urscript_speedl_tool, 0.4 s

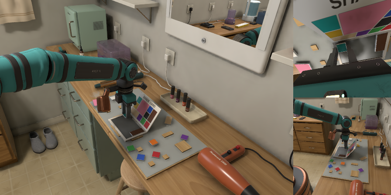R -77 626 853, 0 100 0, 53 0 -85, 28. Base. Camera 663, 2 53 85, 100 -3 0

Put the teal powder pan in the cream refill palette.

speedl(in_tool([0.003, -0.001, 0.011, 0.00, 0.00, 0.00]), a=5)
rq_move(198)
set_base([0.000, 0.000, 0.000])
